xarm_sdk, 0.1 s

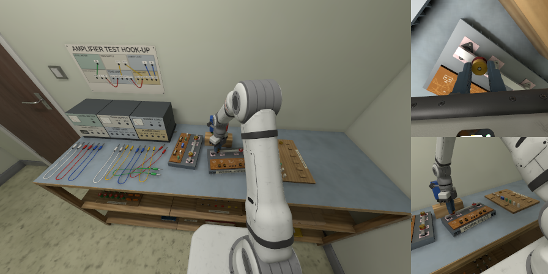R 585 129 76, 0 0 -100, 75 -66 0, 25. Base. Camera 6 157 717, 73 6 -68, 9 -100 0
arm.set_servo_cartesian([585.0, 129.1, 75.8, 179.9, -0.2, 48.8])
arm.set_gripper_position(191)
base.move(0.0, 0.0, 0.0)

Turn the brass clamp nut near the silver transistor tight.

arm.set_servo_cartesian([585.1, 129.2, 75.6, 179.9, -0.2, 25.8])
arm.set_gripper_position(99)
